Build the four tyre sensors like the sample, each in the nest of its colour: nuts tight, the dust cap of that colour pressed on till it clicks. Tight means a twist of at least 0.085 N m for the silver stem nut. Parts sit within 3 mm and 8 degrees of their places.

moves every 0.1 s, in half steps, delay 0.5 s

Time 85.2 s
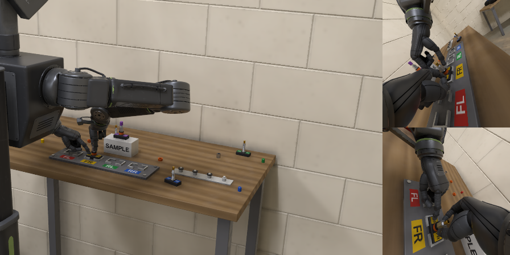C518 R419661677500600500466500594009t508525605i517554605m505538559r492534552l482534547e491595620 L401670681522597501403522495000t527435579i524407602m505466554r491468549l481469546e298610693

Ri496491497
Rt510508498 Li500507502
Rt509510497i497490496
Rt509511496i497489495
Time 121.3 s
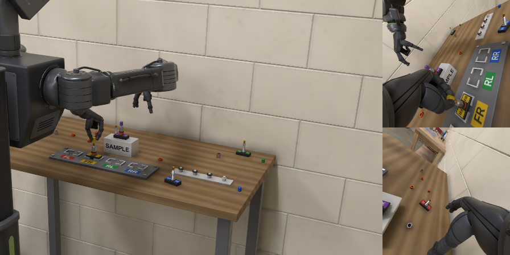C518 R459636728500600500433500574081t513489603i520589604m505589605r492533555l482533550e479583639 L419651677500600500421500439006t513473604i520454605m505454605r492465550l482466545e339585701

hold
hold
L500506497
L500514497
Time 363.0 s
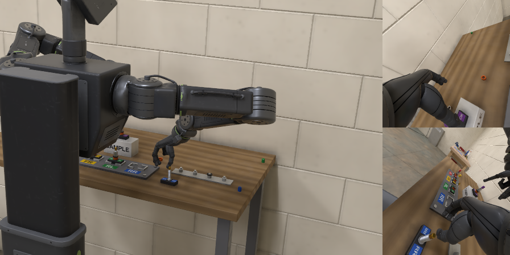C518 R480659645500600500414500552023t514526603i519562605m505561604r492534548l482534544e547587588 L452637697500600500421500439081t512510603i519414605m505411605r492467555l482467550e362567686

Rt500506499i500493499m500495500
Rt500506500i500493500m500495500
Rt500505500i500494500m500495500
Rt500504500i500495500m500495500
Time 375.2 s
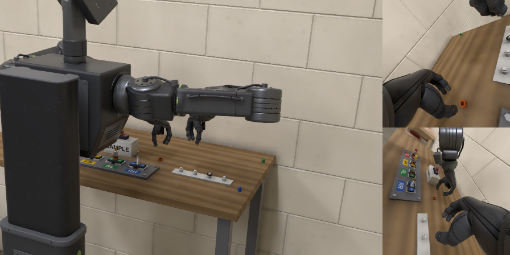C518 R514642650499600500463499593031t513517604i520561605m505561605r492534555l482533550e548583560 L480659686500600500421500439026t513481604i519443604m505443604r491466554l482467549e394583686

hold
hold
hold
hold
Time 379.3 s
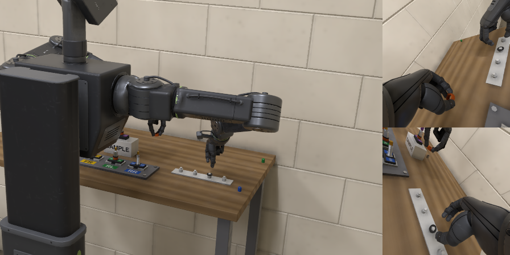C518 R524658648500600500486500599031t513517604i520561605m505561605r492534556l482533550e548586558 L473641676501600501421501439010t513473604i520450605m506450606r492467549l482467544e385573687

L488552486
L495532494
hold
Lr499499499
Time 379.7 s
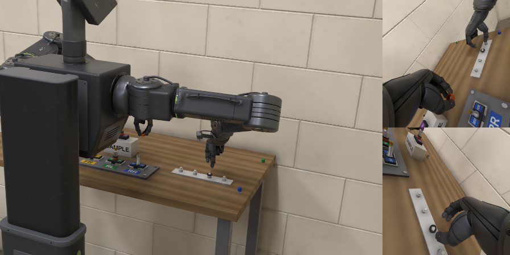C518 R524658648500600500486500599031t513517604i520561605m505561605r492534556l482533550e548586559 L463641663501600501421501439010t513473604i520450605m506450606r492466548l482466543e383574688

hold
hold
R494516500 L497508500e503498500
R494532500 L496514501t500492498i499504499
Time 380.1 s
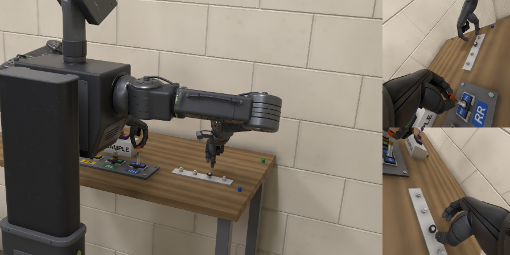C518 R524658648500600500486500599031t513517604i520561605m505561605r492534556l482533550e548586559 L461651660500600500421500439011t513474605i520450605m506450606r492465547l482465543e384582688

R494542500 L496520501r500500501
R496544498 L497522500i499503499m499504498
R496538498e504502526 L497522500t500493498l500500501
R496532498t500502500i500497500m500497500 L499524498r500500501
R496520498t500505500i500495500m500495500 L497534497
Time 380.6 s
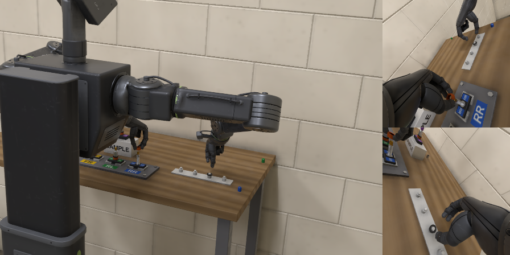C518 R524660648500600500486500599031t513517604i520561605m505561605r492534556l482533550e548587560 L460652660500600500421500439011t513474605i520450605m506450606r491464547l482465543e384582688

Ri500495500m500495500 L497544497m500503499
Rt500504500i500495500m500495500 L497544500r500500501
Rt500503500i500495500m500495500 L497538500t500495499i500502499m500502499
Rt500503500i500495500m500495500 L497524500t500498500i500501500m500501500r500501500
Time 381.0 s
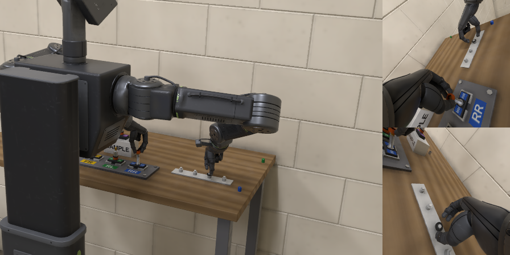C518 R524667648500600500486500599031t513517604i520561605m505561605r492534556l482533550e548587563 L460656660500600500421500439011t513474605i520450605m505451605r491464548l482465544e384585688

Rt500503500i500495500m500495500 Lt500501500i500499500m500500499r500500499
Rt500499500i500495500m500497500 Lt500501500m500499500
Rt500501500i500499500m500499500 Lt500502500i500498500m500498500
Rt500506499i499498499m500497499r500500499l500500499 Lt500502500i500497500m500497500
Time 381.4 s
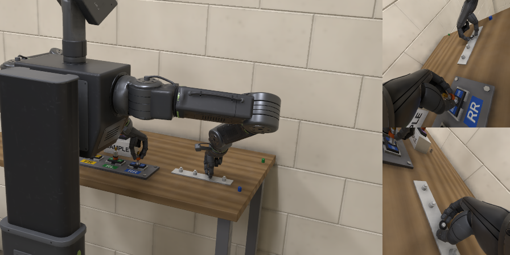C518 R524669648500600500486500599021t513522604i520555605m505555605r492534556l482533550e548588564 L460662660500600500421500439011t513474605i520450605m505451605r491464549l481465544e385589688

Rr500500497l500500498 Lt500505500i500494500m500493500r500500501l500500501
Ri500497499 Li500493500m500493500
Rm500496498l500500498 Lr500503503l501502503
Rr500501498l500500498 Lr500501505l501502503
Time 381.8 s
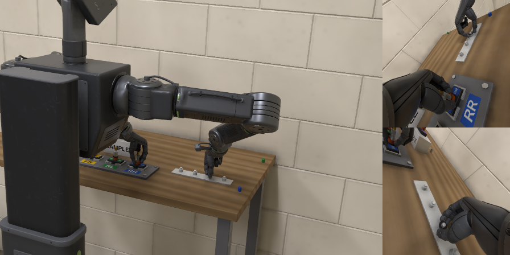C518 R524669648500600500486500599015t513523605i520551606m505551606r492534556l482533550e548588564 L460665660500600500421500439013t513475605i520449605m505450605r491465548l481465544e385591688

Ll500501502
Ll500500501
L496496498r500500502l500500501
L496482498l501500502e503482500
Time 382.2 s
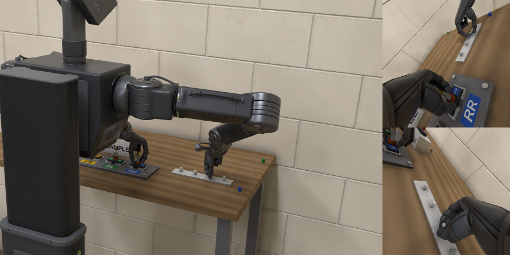C518 R524669648500600500486500599014t513524605i520550605m506551606r492534553l482533548e548588564 L460665660500600500421500439025t513480605i520442605m505443605r491465549l481465545e385592688

L497468500
L499452498r500500501
L499444498t500501500i500499500m500498500l500500501
Rt500506498r500500499l500501499 L497438500500502500500
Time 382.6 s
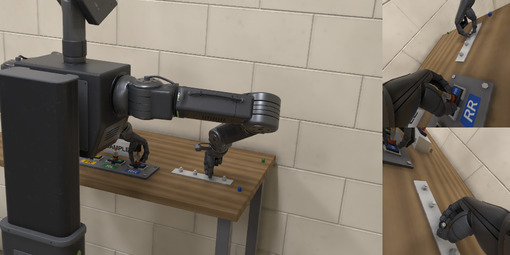C518 R524669648500600500486500599014t513524605i520550605m506550605r492535551l482533547e548588564 L460665660500600500421500439027t513481605i520441605m505441605r491466554l482467548e385591688

L497434503500506500500e487446501
Ri499497499 L494424518500516500500
R497496500 L490414540500528500500
R497486500 L485416571500536500500
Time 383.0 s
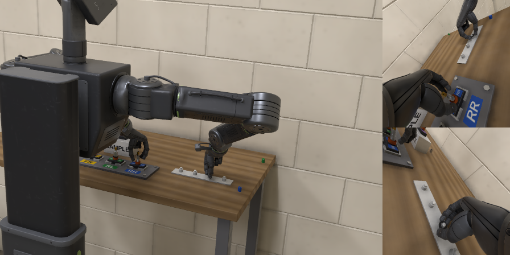C518 R524669648500600500486500599014t513524605i520550605m506550605r492535551l482533547e548588564 L460660660500600500421500439027t513481605i520441605m505441605r491466555l482467549e385586688

R497472500e498500489 L480424596500542500500
R496454501500496500500t501506499e497500481 L478438615500544500500
R490438501500492500500t501507499e499494477 L476452624499544498500
R476414503500486500500e499488480 L476462632500544497500
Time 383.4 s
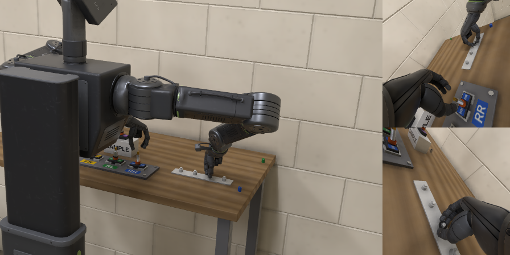C518 R524669648500600500486500599014t513524604i520550605m506550605r492535550l482534546e548588564 L460648662500600500418500443029t513482605i520440605m505439605r491466556l482467550e379576688

R456396507500480500500r500501499e501484489 L478472636502544496500
R428394512500476500500e504482507 L477480639503544497500
R405400516500474500500e503478531 L476492637502544499500
R388418520498474501500e506474559 L477502629500544497500
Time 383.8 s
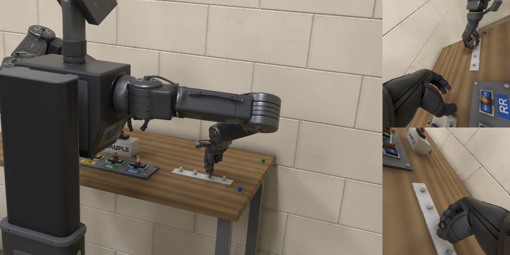C518 R524665648500600500486500599014t513524604i520550605m506550605r492535550l482534546e548587562 L457638675499600500408499461029t513482605i520440605m505439605r491466556l482467550e368568687

R375434524498474501500e507470581 L478512615500542497500
R366452523500474500500e503470601 L481518585500532497500
R362468524500474500500 L486520557502524499500
R359484524500474500500 L491514529
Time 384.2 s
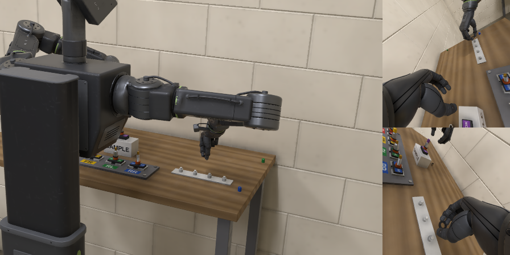C518 R516648650500600500475500597014t514524605i520550605m506550605r492535550l482534546e548584561 L453633700499600500401499488029t513482605i520440605m505439605r491466556l482467550e360568686

R357500524500474500500
R359518524501474502500e466498644 L497502503
R365536522500476503500e456514639 L499500498
R391556518500478503500e459528615
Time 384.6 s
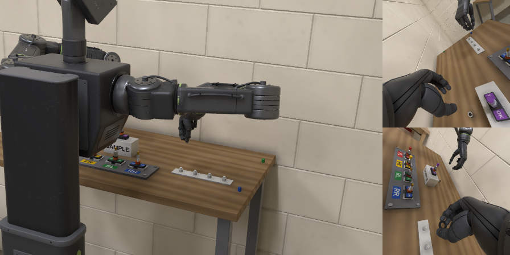C518 R496638654501600500461500592014t514524605i520550605m506550605r492535550l482534546e549580575 L450635718500600499400500510029t513482605i520440605m505439605r491466556l482467550e364579688

R423568511501480502500 Le503502500
R454564505t499507498l501500499
R479554500
R493532498
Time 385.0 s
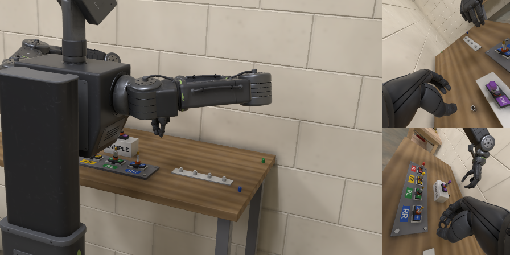C518 R476637657501600500449501586014t514524605i520550605m506550605r492535550l482534546e546578593 L449636721500600500401500514029t513482605i520440605m505439605r491466556l482467550e364580688

hold
hold
hold
hold
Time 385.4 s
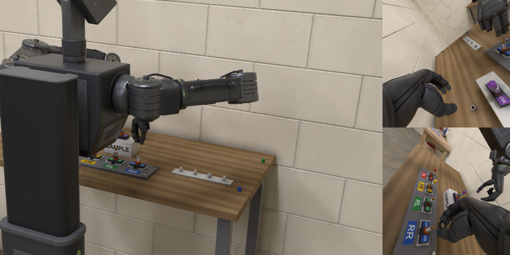C518 R461647660501600499440501580014t514524605i520550605m506550605r492535550l482534545e540584609 L449637721500600500401500514029t513482605i520440605m505439605r491466556l482467550e364580688

hold
Lt500503500i499496501m500504498
Lt499512501i497486502m499515489
Lt499522500i495478500m499522474
